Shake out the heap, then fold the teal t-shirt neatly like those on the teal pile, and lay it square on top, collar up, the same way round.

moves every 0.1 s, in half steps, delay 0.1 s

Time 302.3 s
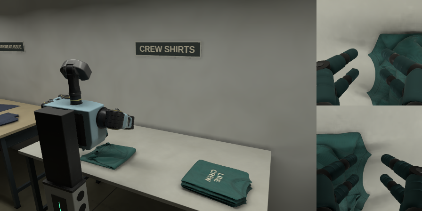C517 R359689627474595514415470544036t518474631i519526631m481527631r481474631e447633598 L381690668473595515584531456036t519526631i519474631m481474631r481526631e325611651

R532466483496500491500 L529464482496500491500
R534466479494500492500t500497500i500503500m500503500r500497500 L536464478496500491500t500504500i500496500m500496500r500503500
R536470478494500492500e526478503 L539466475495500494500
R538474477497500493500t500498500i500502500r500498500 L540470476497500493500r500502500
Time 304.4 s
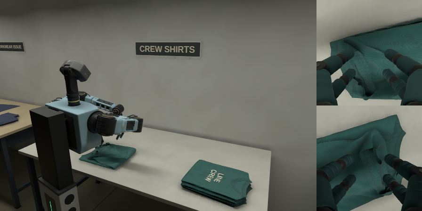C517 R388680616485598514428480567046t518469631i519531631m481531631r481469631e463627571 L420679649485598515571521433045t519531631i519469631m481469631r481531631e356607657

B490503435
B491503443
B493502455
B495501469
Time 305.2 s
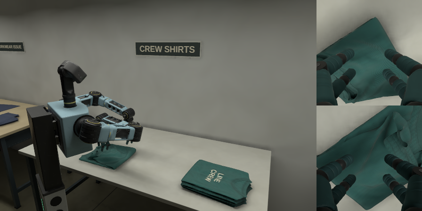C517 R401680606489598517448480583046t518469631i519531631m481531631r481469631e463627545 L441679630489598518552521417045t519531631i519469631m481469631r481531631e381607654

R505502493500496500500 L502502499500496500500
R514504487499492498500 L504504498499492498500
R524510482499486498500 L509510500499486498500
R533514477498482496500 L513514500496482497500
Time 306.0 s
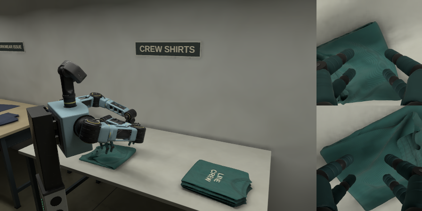C517 R409683602489598514435482574046t518469631i519531631m481531631r481469631e468627539 L444683631489598514565518426045t519531631i519469631m481469631r481531631e382609653

R553524463496470495500t500501500i500499500 L520524504495470494500
R552524464495470494500 L520524504497470493500
R548520466495472494500 L517522503497472495500
R542518471496474495500 L515518504497474495500
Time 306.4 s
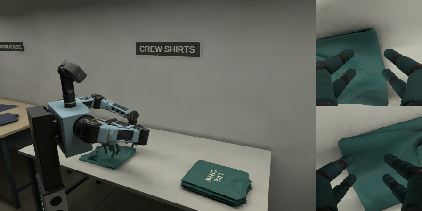C517 R419688596489599509422486561044t518470631i519530631m481530631r481470631e473627532 L448687632489599509578514438045t519530631i519469631m481470631r481530631e384612652

R533514475496480497500 L512514503496480497500
R524512482496486497500 L509510500498486496500
L504504500499492498500
hold
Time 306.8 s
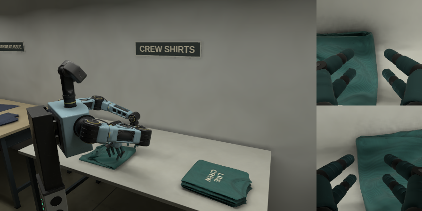C517 R425690591491599506415489551044t518470631i519530631m481530631r481470631e476626528 L450691633490599505585511449045t519530631i519469631m481470631r481530631e385614651

hold
hold
R499504498 L497504499
R499510498 L497510499
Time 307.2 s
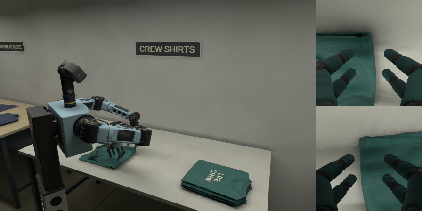C517 R426691591491599505414490550044t518470631i519530631m481530631r481470631e476626528 L451691633491599505586511451045t519530631i519469631m481470631r481530631e385614651

R499518498 L496518500499498498500
R498524496i500501500m500501500r500499500 L494526501t500501500m500499500r500501500
R498532496 L493532503
R496536497501498497500t500499500 L491538504500498500500
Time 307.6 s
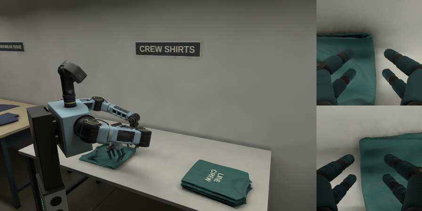C517 R426694591491599505414490550044t518470631i519530631m481530631r481470631e476627528 L450694633491600505587510451045t519530631i519469631m481470631r481530631e385616651

R497540499 L491538504501496497500
R497540499 L490540503
R499536498 L490536503
R498532496e495508503 L492532502499498498500
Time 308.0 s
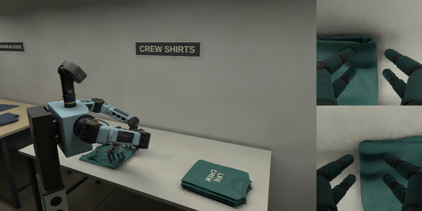C517 R426701591492600505413491549046t518469631i519531631m481531631r481469631e474630528 L449701634492600505588509453045t519531631i519469631m481469631r481531631e384619651

R498524496 L494526501
R499518498 L496518502
R499510498499500498500
hold
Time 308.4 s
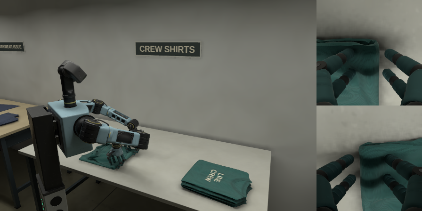C517 R426705591492600505413491549046t518469631i519531631m481531631r481469631e473631528 L448706635492600504588509453045t519531631i519469631m481469631r481531631e384621650

hold
Li500499500
L499500498
hold
R499502498 L499502498
R499504498 L497504499
R499506498 L497506499i500499499
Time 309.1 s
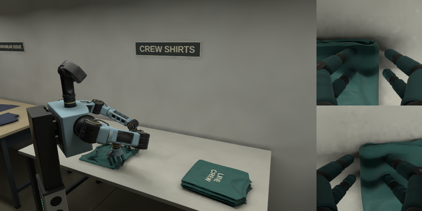C517 R426706591493600504413492549046t518469631i519531631m481531631r481469631e473632529 L448706635493600504588509453046t519531631i519469631m481469631r481531631e384621650

R497506499 L497506499
R497506499 L499506498
R497506499
R499506498i500501500 L499504498m500499500
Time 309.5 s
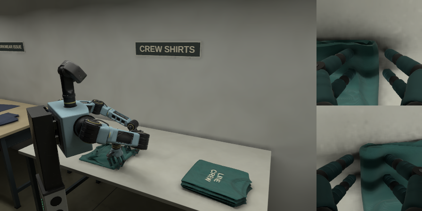C517 R425707591493600505413492549045t518469631i519531631m481531631r481469631e473632529 L448707635492600504588509453046t519531631i519469630m481469631r481531631e384622650

L497504499
R499504498m500501500 Li500500501
R499506498t500501499i500499500m500499500r500501500 L497504499t500499500m500500499r500499500
Rt500505499i500493499m500494499r500506499 L497506499t500495499i500505500m500506499r500494499
Rt500504500i500497500m500497500r500503500 Lt500497500i500504501m500503501r500497500
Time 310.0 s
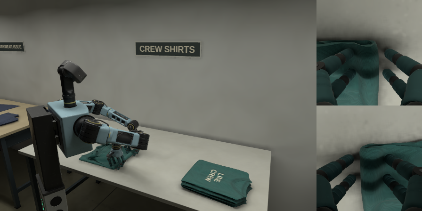C517 R425708591493600505413491549045t518469631i519531631m481531631r481469631e473632529 L448707635492600504588509453046t519531631i519469631m481470631r481531631e384622650

Rt500508499i500488498m500488498r500512498 Lt500492498i500511498m500511498r500488497
Rt500502501i500497501m500497501r500502501 Lt500498500i500504500m500503500r500498500
Rt500507498i500489498m500490498r500510498 Lt500495499i500507499m500507499r500493499
R501506497t500512497i500483496m500483496r500516495 Lt500491498i500513497m500513497r500488497
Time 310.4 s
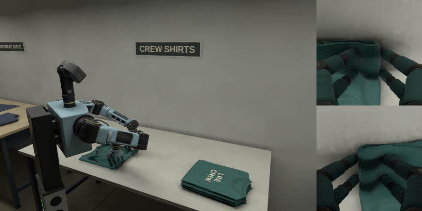C517 R425708591492600505413491549033t518476631i519525630m481525630r481477630e473633529 L447708635492600505588509454034t519524630i519474630m481475630r481523630e384622650

Rt500510497i500486496m500486496r500513496 L501506497
Rt500505499i500491498m500491498r500508498 Lt500491498i500515497m500515497r500487497
Rt500501501i500497501m500497501r500502501 Lt500494499
Rt500500501i500499501m500498501r500500501 Lt500497500i500506499m500507499r500495499
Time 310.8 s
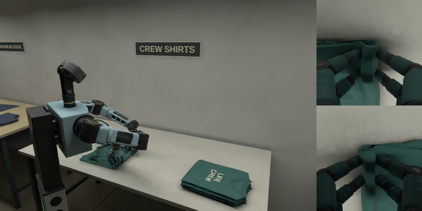C517 R425708591493600505413491549015t519484628i519516628m481516628r481487628e473633529 L447708635492600504588509453017t519516629i519483628m481482628r481514628e384622650

R501506497t500499501i500500501m500500501r500499501 L501506497i500502500m500503500r500499500
Rt500497502i500504502m500503502r500496502 Lt500499501i500501501r500500501
Rr500494502 Lt500500501i500500501m500501501r500501501
Rt500498501i500504502m500503502r500496502 Lt500504502i500496502m500496502r500505503
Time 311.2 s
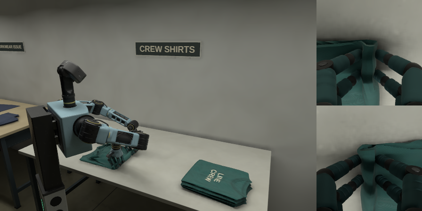C517 R425708591493600505413491549020t518481631i519517629m481518630r481483630e473633529 L448708635492600504588509453015t519515630i519484629m481484629r481513629e384622650

Rt500507497i500492498m500492498r500510497 L499506498t500497499i500506499m500506499r500494499
Rt500515494i500482493m500481493r500522491 Lt500490496i500515495m500515495r500485494
Rt500517493i500477490m500477490r500526488 Lt500488496i500517494m500517494r500482493
Rt500515494i500476489m500476489r500524488 Lt500489496i500518493m500518493r500483492
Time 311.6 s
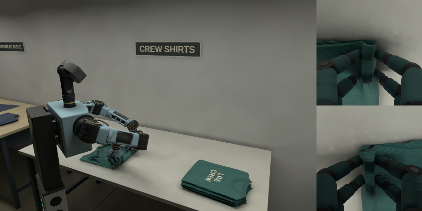C517 R425708591492600505413491549009t518487629i519513628m481514629r481489629e473633529 L448708635492600504588509453010t519513629i519486629m481486629r481510629e384622650

Rt500514494i500478489m500476488r500523488 Lt500488495i500519491m500520491r500482491
Rt500517492i500475486m500473485r500526485 Lt500486494i500523489m500523489r500479489
Rt500520490i500471483m500469481r500530481 L499506498t500482491i500528484m500529484r500473484
Ri500470482r500531480 Lt500481490i500530482m500531482r500471482
Rt500520489i500470481m500468480 Lt500480489i500531480m500532480r500469480
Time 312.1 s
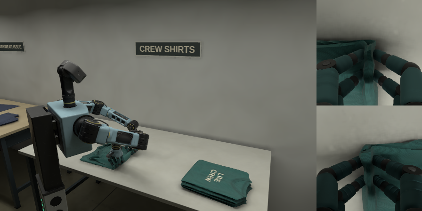C517 R425708591493600505413491549005t518489628i519510627m481512628r481490628e473633529 L448708635493600504588509453005t519510628i519489628m481489628r481509628e384622650

Lt500479489i500531480r500469479
Rr500531479
hold
Li500532480
hold
hold
hold
hold
L499506498
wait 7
R500500496 L499500498
R500494496 L499492498
R501482497 L499482498499500498500
R499472498497500499500 L498470496
R499460498496500497500 L498460496498500496500
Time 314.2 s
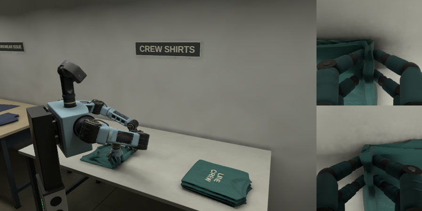C517 R425706591493600505413491549005t518489628i519510627m481511629r481490628e473632529 L448706635493600504588508453005t519510628i519489629m481489628r481509628e383622650

R496452497498498496500 L498452496
R498450496498498496500 L499448498496500497500
R499448498498498496500 L499448498
R501450497 L499448498
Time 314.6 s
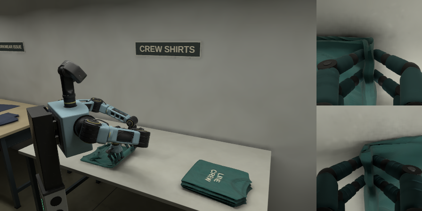C517 R425699591494600504413493549005t518489628i519510628m481511629r481490628e474629529 L448699635495600503588506453005t519511629i519490629m481489628r481509628e381618653

R499448498496500497500 L499448498499500498500
R501448497 L499448498
R501448497 L501448497499500498500
R501450497499500498500 L501448497499500498500
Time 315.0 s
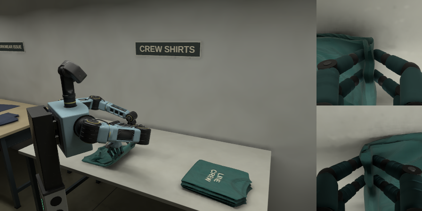C517 R426690591496600502413495549005t518489628i519510628m481511629r481490628e475625530 L448690635496600502588505453005t519511629i519490629m481489628r481509628e379614654

R501450497 L503448496499500498500
R501450497498498496500 L500450496499500498500
R501448497 L502448495
R500448496 L500448496497500499500
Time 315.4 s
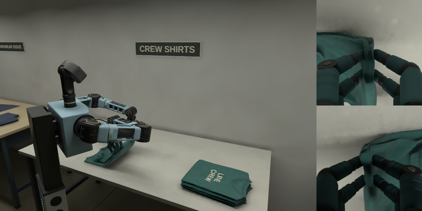C517 R426681591497600502413496549005t518489628i519510627m481511629r481490628e476621531 L448681635497600502588503453005t519511629i519490629m481489628r481509628e378611655

R502448495496500497500e503470507 L503448496496500497500
R502450495e502470508 L503448496
R503450496 L503450496499500498500
R501452497499500498500 L503452496499500498500
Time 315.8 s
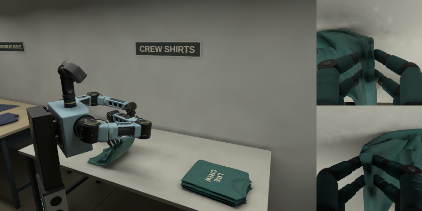C517 R426672590498600500412499548005t518489628i519510627m481511629r481490628e477616532 L449672634499600500588501453005t519511629i519490628m481489628r481509628e377608656

R501458497 L502458495
R501468497499500498500 L502466495
R501476497499500498500 L501476497
L501486497
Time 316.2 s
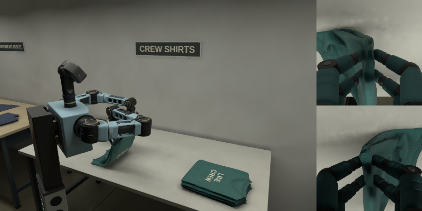C517 R427665590499600500412499548005t518489628i519510627m481511629r481490628e477613532 L449664634500600500588500453005t519511629i519490628m481489628r481509628e376605656

hold
hold
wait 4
R498498496
R498490496e500490500 L498490496e500488500
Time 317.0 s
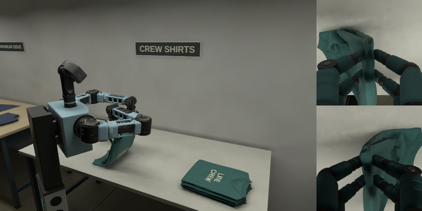C517 R427663590500600499412500548005t518489628i519510627m481511629r481490628e477612533 L450663634499600500588500453005t519511629i519490628m481489628r481509628e377604656

R499476498e500476500 L498476496e500474500
R499460498e500460500 L499458498e500456500
R499444498e500448500 L499444498e500448500
R498432496e502440499 L499432498e500442500
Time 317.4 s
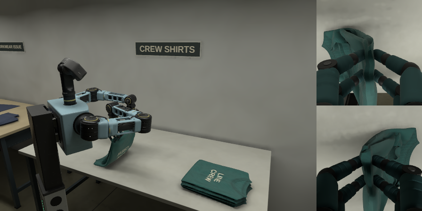C517 R427660590500600499412500548005t518489628i519510627m481511629r481490628e477608533 L449660634499600500588500453005t519511629i519490628m481489628r481509628e377600656

R500436496e502444499 L498436496e500444500
R500450496e500454500 L498448496e502454499
R499456498e500458500 L499456498e502458499
R499456498e500456500 L499456498e502458499
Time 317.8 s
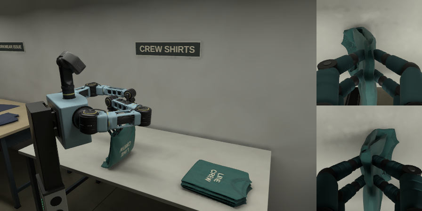C517 R427648590500600500412500548005t518489628i519510627m481511629r481490628e477599533 L449648634500600500588500453005t519511629i519490628m481489628r481509628e376591656

R499456498e500456500 L499454498e502456499
R498456496e500456500 L498454496e502456499
R498458496e500458500 L498456496e502458499
R498458496e500460500 L498458496e502460499
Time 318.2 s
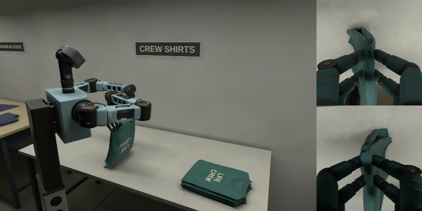C517 R427641590500600499412500548005t518489628i519510627m481511629r481490628e477591533 L449640634499600500588500453005t519511629i519490628m481489628r481509628e376583656

R499466498e499464498 L499466498e502464499
R499478498e499476498 Le501472497
Re498486501
hold
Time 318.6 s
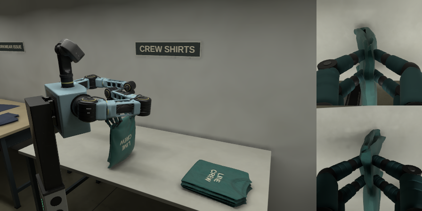C517 R427636590500600499412500548005t518489628i519510627m481511629r481490628e477585533 L449635634499600500588500453005t519511629i519490628m481489628r481509628e377576656

hold
hold
L498496496
hold
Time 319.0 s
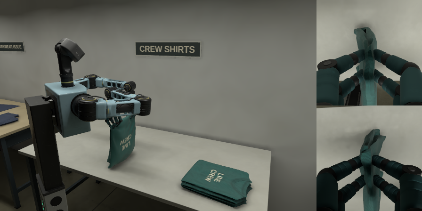C517 R427636590500600499412500548005t518489628i519510627m481511629r481490628e477584533 L449636634499600500588500453005t519511629i519490628m481489628r481509628e377576656

hold
hold
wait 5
R502494495 L500492496499500498500
R504488494 L504486494498500496500
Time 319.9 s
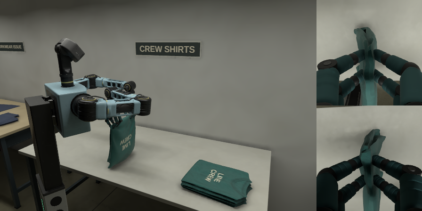C517 R427635590500600499412500548005t518489628i519510627m481511629r481490628e477584533 L449635634499600500588500453005t519511629i519490628m481489628r481509628e377576656

R507478492499500498500 L507478492497500495500
R511470490 L511470490497500493500
R514462489498500496500 L514462489497500493500r500468479
R515458486498500496500 L516456488496500491500
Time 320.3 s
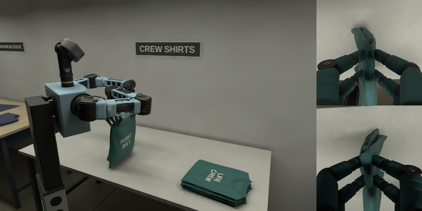C517 R428632589500600499413501548005t518489628i519510627m481511629r481490628e477583532 L451632633502600498588497453005t519511629i519490628m481489628r481509628e376575656

R515454486498500496500 L517454485496502491500
R515454486498500496500 L518454487495502489500m500532479r500468478
R516454488498500496500 L518452487495500489500
R518454487498500496500e506460486 L518454487496500491500
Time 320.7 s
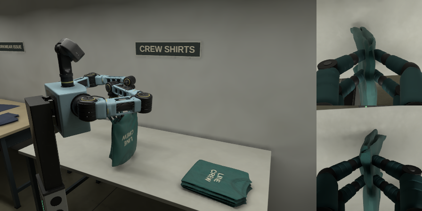C517 R431625588502600499413503548005t518489628i519510627m481511629r481490628e479579530 L454625631507600496588491453005t519511629i519490628m481489628r481509629e377573656

R518454487498500496500e505450487 L517452485496500491500
R518454487498500496500e503452488 L517454485496502491500
R518454487498500496500e503464488 L515452486495500489500t500478488
R515454486498500496500e502462486 L516454488495500489500
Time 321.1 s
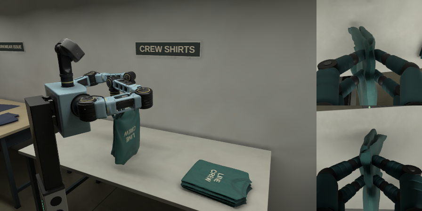C517 R435617586504600498413505548005t518489628i519510627m481511629r481490628e480572528 L458617629513599493587485453005t519511629i519490628m481489628r481509629e378570656

R515454486e500452482 L516454488495500489500
R516454488498500496500e500456482 L518454487496502491500
R516458488e499466485 L515456486496502491500
R514462489498498496500e497468488 L514462487496500491500
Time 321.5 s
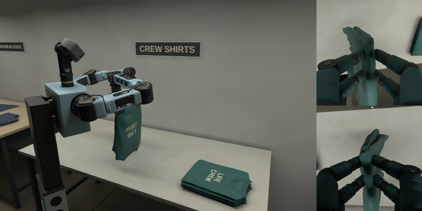C517 R438609584506600497413507549005t518489628i519509627m481511629r481490629e480564525 L461609628519598490586479453005t519511629i519490628m481489628r481509629e378568655

R511470490e497468488 L511470490497500493500
R505478493e495468489 L508478494497500495500
R502486495499500498500 L503486496
hold
